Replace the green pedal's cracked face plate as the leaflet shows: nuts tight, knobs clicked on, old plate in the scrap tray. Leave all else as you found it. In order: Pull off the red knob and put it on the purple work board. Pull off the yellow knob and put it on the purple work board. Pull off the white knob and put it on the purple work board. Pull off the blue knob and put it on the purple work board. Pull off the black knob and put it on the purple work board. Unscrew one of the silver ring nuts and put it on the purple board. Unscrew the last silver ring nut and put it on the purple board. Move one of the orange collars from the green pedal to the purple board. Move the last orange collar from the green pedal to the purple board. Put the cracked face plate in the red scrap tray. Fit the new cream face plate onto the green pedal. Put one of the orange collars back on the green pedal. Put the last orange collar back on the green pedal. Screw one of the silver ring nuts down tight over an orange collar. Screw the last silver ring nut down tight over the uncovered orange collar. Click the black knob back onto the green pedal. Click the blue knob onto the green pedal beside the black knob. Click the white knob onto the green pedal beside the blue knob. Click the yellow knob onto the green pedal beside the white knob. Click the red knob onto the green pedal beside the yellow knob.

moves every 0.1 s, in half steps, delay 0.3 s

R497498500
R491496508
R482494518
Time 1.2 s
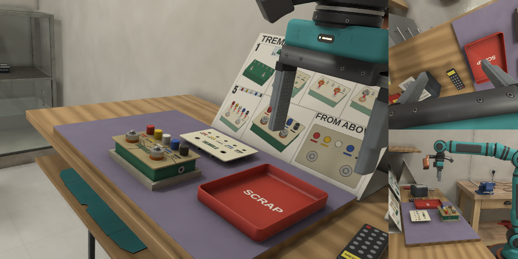C520 R537535337500600500449500586110

R468490536
R455486552
R441484569
R427482584
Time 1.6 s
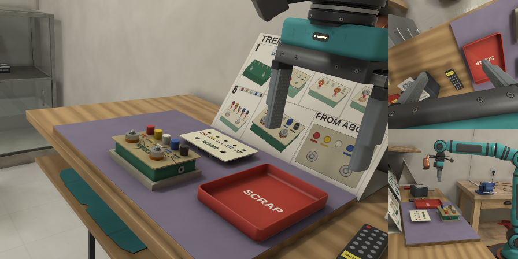C520 R535534339500600500449500586110

R419482593
R416482596
R415484597
R416486599
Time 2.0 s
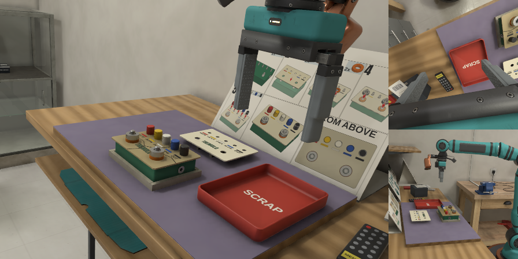C520 R525532351500600500449500586110

R416486599
R416488599
R415490597
R416492599
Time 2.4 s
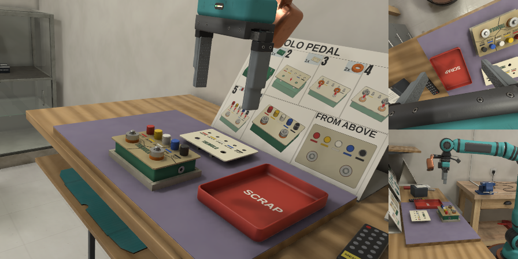C520 R511530368500600499449501586110

R418496597
R418502597
R422508591
R430516581
